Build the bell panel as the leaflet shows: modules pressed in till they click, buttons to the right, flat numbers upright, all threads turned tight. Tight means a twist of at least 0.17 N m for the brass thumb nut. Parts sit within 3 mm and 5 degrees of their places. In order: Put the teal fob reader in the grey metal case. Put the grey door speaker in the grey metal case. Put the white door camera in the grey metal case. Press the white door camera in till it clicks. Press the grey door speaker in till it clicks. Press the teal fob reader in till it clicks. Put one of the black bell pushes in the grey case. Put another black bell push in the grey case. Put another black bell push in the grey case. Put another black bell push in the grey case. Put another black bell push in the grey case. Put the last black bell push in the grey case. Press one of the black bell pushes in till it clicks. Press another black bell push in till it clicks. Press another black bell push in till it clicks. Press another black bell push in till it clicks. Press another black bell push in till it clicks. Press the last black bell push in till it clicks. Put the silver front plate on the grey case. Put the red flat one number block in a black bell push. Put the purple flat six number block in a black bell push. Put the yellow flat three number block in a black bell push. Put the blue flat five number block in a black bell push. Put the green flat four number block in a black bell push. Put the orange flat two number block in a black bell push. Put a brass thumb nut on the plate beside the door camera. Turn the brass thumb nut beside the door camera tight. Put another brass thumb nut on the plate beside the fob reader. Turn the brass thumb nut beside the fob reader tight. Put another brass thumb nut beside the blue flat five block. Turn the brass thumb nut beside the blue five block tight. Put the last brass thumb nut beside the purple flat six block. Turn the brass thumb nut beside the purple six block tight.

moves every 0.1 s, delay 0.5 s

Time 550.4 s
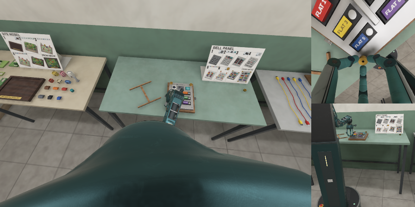C562 R529700353500600500520500402025t500478652i518510652m483510652e509643274 E493562

R500500500499441500500
R500500500499441500500
R500499500499441500500
R500499500499441500500
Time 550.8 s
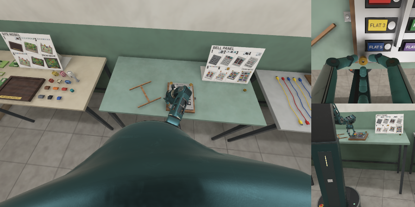C562 R529700353500600500586500449032t500476652i521512652m480512652e515638283 E493562

R499499500499441500500
R499499500500441500500
R499499500500441500500
R499500500500440500500
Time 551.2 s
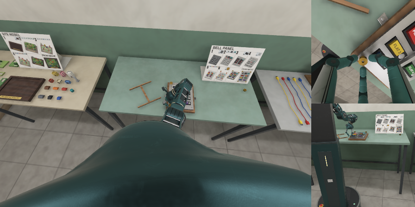C562 R529700353500600501595500531032t500476652i521512652m479512652e521628298 E493562

R500500500500440499500
R500500500500441499500
R499500500500441499500
R499501500500441499500
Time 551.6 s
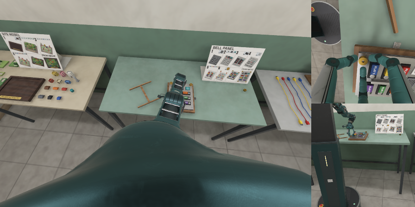C562 R529700353500600501540500592032t500476652i521512652m479512652e519615311 E493562

R500501500501441499500
R500500500501440500500
R500500499500440500500
R500501499501441499500
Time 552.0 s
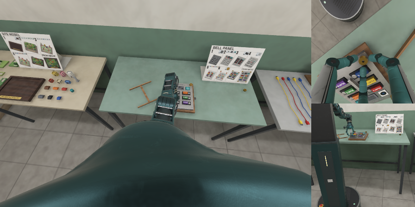C562 R529700353499600500458500591032t500476652i521512652m479512652e511620309 E493562

R500501499501441500500
R500500499501441500500
R500501500501442500500
R500504500501444501500
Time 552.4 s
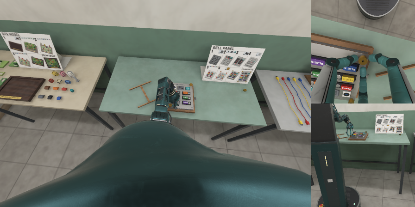C562 R529700354499600500404499528032t500476652i521512652m479512652e505633296 E493562

R500505500501452501500
R500503501502472500500
R500501501501490500500
hold
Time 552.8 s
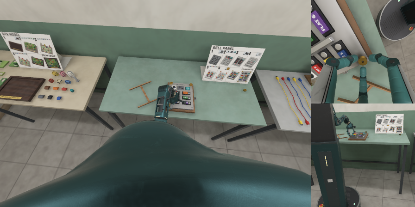C562 R529700353500600499415500447032t500476652i521512652m479512652e504641281 E493562

Rt500499500
Rt500499501
Rt500504500i496498500m503498500
hold
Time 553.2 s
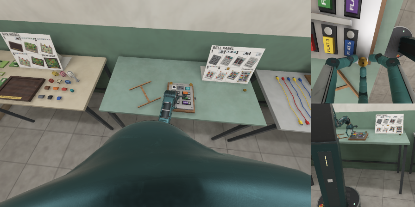C562 R529701353501600500456500410032t500477652i521512652m479512652e505644274 E493562

Rt500505500m503498500
Rt500504500i496498500m503498500
R500501499500510500500t500502500i496498500m503498500
R499501499500530500500t500499500i496498500m503498500
R499501499500547500500t500502499i498499499m502499499
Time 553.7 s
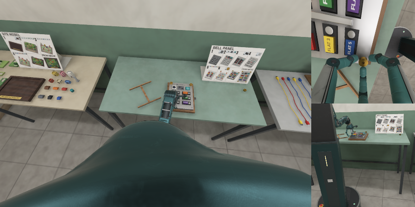C562 R529701354500600500456500410030t500477652i521512652m479512652e505644274 E493562

R499500501500555500500t500516492i483490490m517490490
R500500501500558500500t500528484i471483478m529483478
R500499501500559499500t500533479i466480471m535479470
R501499501500560499500m534480472
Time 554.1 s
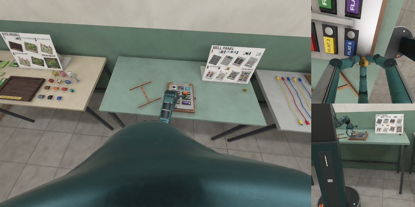C562 R529701353500600500452500412022t500482653i517510652m483510652e505644274 E493562

R501498501500560500500m533480472
R501498501500559500500i468481473m533480473
R501498501499559501500i468481473m533480473
R501498500499559501500
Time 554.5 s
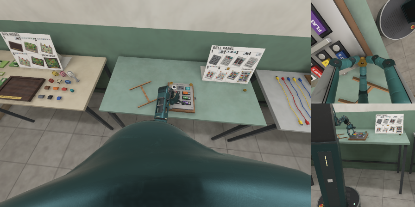C562 R529702353499600500406499467017t500482652i514508651m485509651e504641282 E493562

R501498500500560501500i468480473m532480473
R501498499500560500500i468480473m532480473
R501498499501559501500i468480473m532479473
R501498499501559501500i468480473m532479473
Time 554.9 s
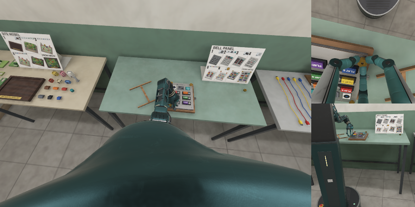C562 R529702353500600501413500549016t500482652i513508651m486508651e505632297 E493562

R500498499501560501500i468480473m532479473
R500498499500561501500i468480473m532479473
R499499500501560502500i469480473m532479472
R499499500501559502500i469480473m532479472
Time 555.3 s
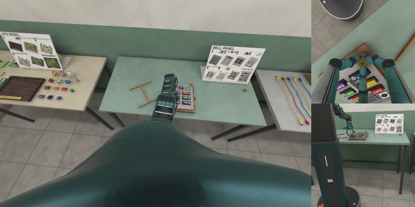C562 R529702353501600500479500598016t500482652i513508651m486508651e512617311 E493562

R499499499502559501500i469480473m532478472
R498499500502560501500i469480473m532478472
R498499500502560500500i469479473m532478473
R498499500502560500500i469479473m532478472
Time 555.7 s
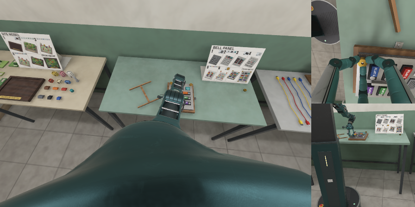C562 R529702353502600500560499580016t500482652i513508651m486508651e520614311 E493562

R498499500502560500500i469479473m531478472
R498499500502560500500i469479473m531478472
R498499501502560500500i469479474m531478473
R497499501502559500500i469479474m531478473
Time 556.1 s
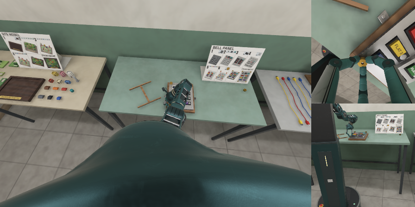C562 R530702353501600499600499509016t500482652i513508651m486508651e520629296 E493562

R498499501502557500500i469479474m531477473
R498499502502552499500i469479473m531477473
R498498502502533499500i469479473m531477473
R498498503502513499500i470479474m531477473
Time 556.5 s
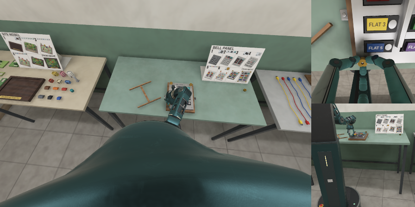C562 R530702353501600498572498431016t500482652i513508651m486508651e514639282 E493562

R499499503501503500500i470479473m530477473
Ri470478474m530477473
R499498502i470478474m530477473
Ri470478474m530477473
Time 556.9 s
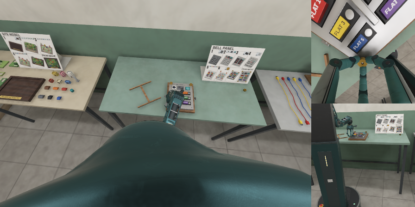C562 R530702353500600499501499400016t500482652i513508651m486508651e508643274 E493562

Ri470478474m530477473
Rt500525486i476483482m525483482
Rt500509496i491494495m509493495
Rt500499500i501500500m499500500
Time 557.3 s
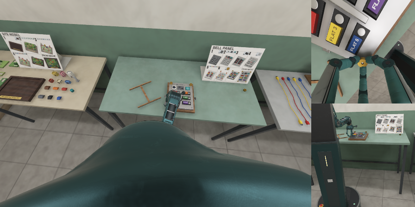C562 R529702353500600500489500401016t500482652i513508651m486508651e507644273 E493562

R499498502t500499500
Rt500499500i501500500m499501500
Rt500498499i501500499m499501499
Rt500497499i501501499m498501499
Rt500498500
hold
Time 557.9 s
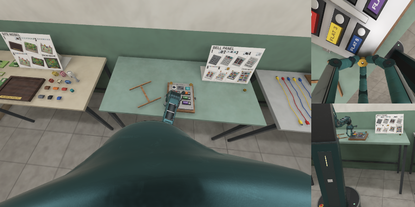C562 R529702353500600500489500401020t500480652i515509652m484509652e507644273 E493562

R500498500
R500497500500496500500
R500497499499478500500
R500497500499459500500
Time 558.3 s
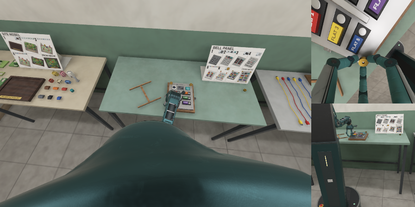C562 R529702353500600500489500401025t500478651i518510652m483510651e507644273 E493562

R501498501500447500500
R501499501501442501500
R501500501500441501500t500499500i502501501m499501501
R500499501500441501500m498501501
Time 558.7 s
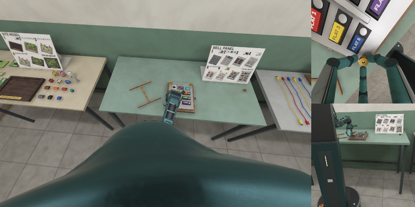C562 R529701353500600500494500400026t500477652i518510651m482510651e507644273 E493562

R500499500500441501500i503502501m498501501
R501500500500441501500t500499500m498501501
R501500500499441500500
R500499500499441500500
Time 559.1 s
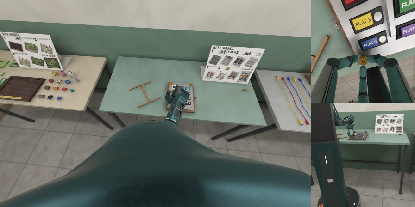C562 R529700353501600500564500423026t500477652i518510651m482510651e512641278 E493562

R499499500499441500500
R499499500500441500500
R499499500500441500500
R499500500499441500500
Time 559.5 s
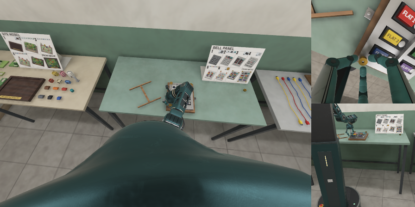C562 R530700353500600501600500497031t500476652i521512652m480512652e519633291 E493562

R500500501499441500500
R500499501500441499500
R500500500500441499500
R499501499500441499500
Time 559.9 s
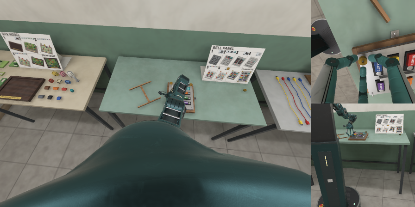C562 R529700353500600501568499573031t500476652i521512652m479512652e521620306 E493562

R499500500501441500500
R499500500501441500500
R500501499501441499500
R500501500501441499500
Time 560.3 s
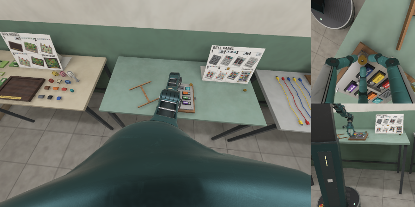C562 R529700353499600500491500600032t500476652i521512652m479512652e515613313 E493562

R499501499500441499500
R500500499500441500500
R500502499501441500500
R500505500501442500500
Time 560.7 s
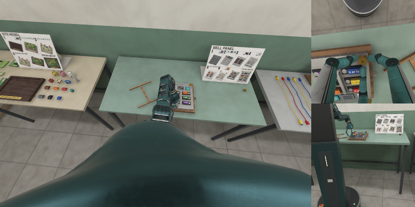C562 R529700354499600500419499559032t500476652i521512652m479512652e507628302 E493562

R500504500501460500500
R501502500501483500500
hold
hold
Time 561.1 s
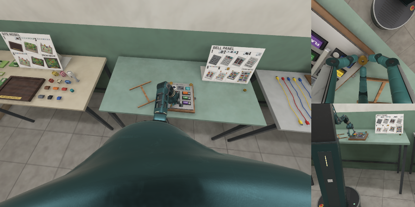C562 R529700353500600499402499479032t500476652i521512652m479512652e504638287 E493562

hold
hold
Rt500503500i497498500m503498500
Rt500504500i496498500m504498500
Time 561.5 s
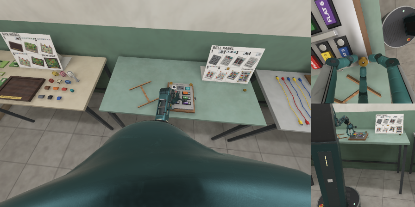C562 R529701353500600500422500437032t500476652i521512652m479512652e504642278 E493562

R499501500i496498500
R499501500500503500500t500504500i496498500m504498500
R500500500500522500500t500504500i496498500m504498500
R500500500500542500500t500504500i496498500m504498500
R500500500500554500500t500505498i492495496m508495496
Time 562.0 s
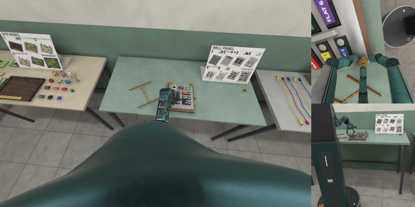C562 R529701353500600500422500437030t500476652i520512652m480512652e504642277 E493562

R500500500499556500500t500517490i478487485m522487485
R500500500499556500500t500528482i466481472m534480472
R500499500499555500500t500530480i465480469m536479469
R500499500500556500500t500529481m535480470
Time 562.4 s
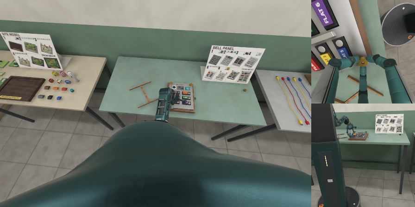C562 R529702353500600500415500447022t500481652i516510653m483510653e504642279 E493562

R499498500500555500500t500528482m534480471
R499498500500555500500i464479470
R499498500499555500500
R499498500500556500500
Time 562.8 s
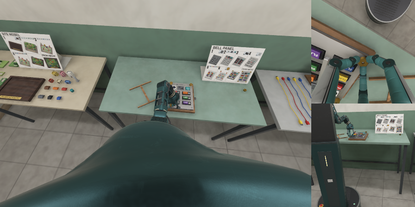C562 R529702353500600500402500522017t500483651i515508652m486508651e504635292 E493562

R499498500501555500500
R499498500500556500500e522473513
R499498500500556501500e520492502
R499498501500556501500
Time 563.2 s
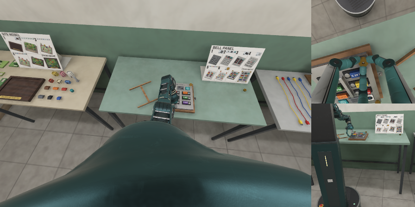C562 R529702353500600501447499585017t500483651i515509652m486508651e509623306 E493562

R499498501500555501500
R500498501500555500500
R500498501500555500500
R500498501501555500500t500523487i470482477m529483478
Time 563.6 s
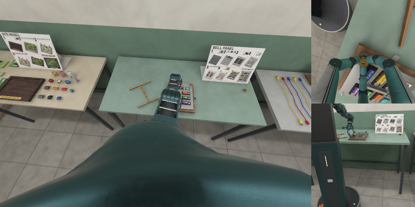C562 R529702353501600501524499597017t500483651i515509652m486508651e517611315 E493562

R500498501501556500500t500521488i472484479m527485480
R500499501501556500500
R500498500501552500500t500524486i468481475m530483477
R500498500501534500500t500526484i465480471m533481473
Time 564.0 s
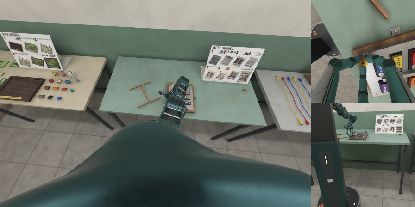C562 R529702353501600500586500551017t500483651i515509652m486508651e521621305 E493562

R501499500500514501500t500528483i463479469m534481471
Rt500527483m535480470
R500499498500501500500t500526483
hold
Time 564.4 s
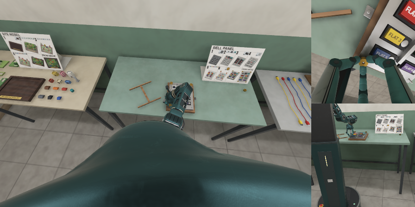C562 R529702353500600499597499474017t500483651i515509652m486508651e519634290 E493562

hold
R500499498500516500500
R500499498500529500500
R499499497500523500500t500525484i466481470m537479469
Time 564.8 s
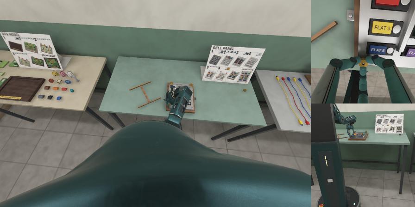C562 R529702353499600500585501447016t500485651i514508651m484509652e517637285 E493562

R499499497500510500500
hold
Ri466482471
Ri466482471
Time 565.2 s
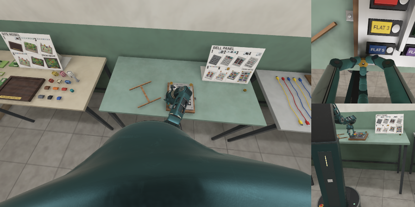C562 R529702353500600500581500441016t500485650i513508651m484509652e516638283 E493562

Ri466482471m538479468
R499499497500504500500i466482471
R499499497499517499500i466483471
R498499497499529499500i466483471
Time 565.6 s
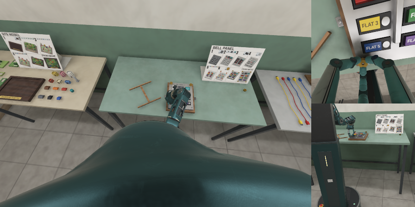C562 R530702354500600500568501426016t500485650i513508651m483510652e514640280 E493562

R498499497500523500500i466483471
Ri466483471
R498499499500504500500i465483471m538479468
Ri466483471
Ri466484472
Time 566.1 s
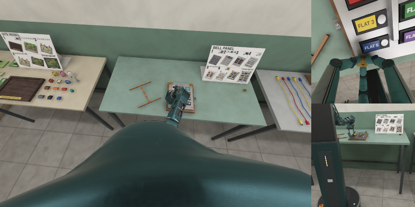C562 R530702353500600500557500418016t500485650i513508651m483510652e513640279 E493562

Ri466483472
R498499501500503500500i466483472
R498500501500516500500i466483472
R498500501500527500500i466483472m535479469
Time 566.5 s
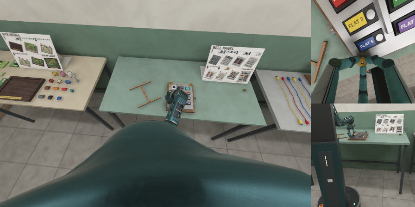C562 R529702353500600500544500410016t500482651i513507651m486508651e511642277 E493562

R498499501500522500500i467484472
Rt499530482i466483472m534480470
R500500502t499529482i464482471
Rt499527483i463481470m533480471
Ri463481470
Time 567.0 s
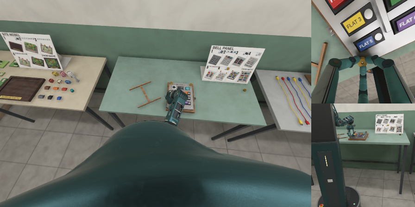C562 R529702353500600500536500407016t500482651i513507651m486508651e510642276 E493562

Ri463481470
R501500500500501499500t500521488i470485479m527484480
Rt500507497i489494495m510494495
R501499500t500499500i500500501m500500501
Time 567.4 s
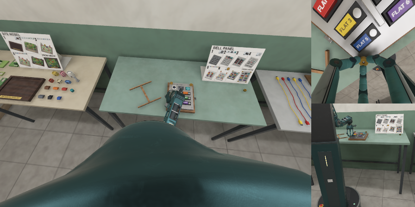C562 R529702353499600500519500402016t500484651i516509652m487508651e509643274 E493562

R502497500t500499500i501500500m499500500
R502496500t500499499i501500499m499501499
R501497500t500499499i501501499m499500498
R500498499t500494500i505503500m496503499
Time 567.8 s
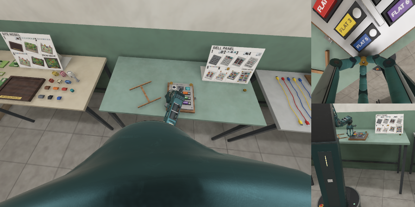C562 R529702353500600500518500402017t500484651i516509652m487508651e509643274 E493562

Rt500493501i506503500m493504500
Rt500494501m493504501
R499499500t500497501m496502501
R497493501500495500500i501501501
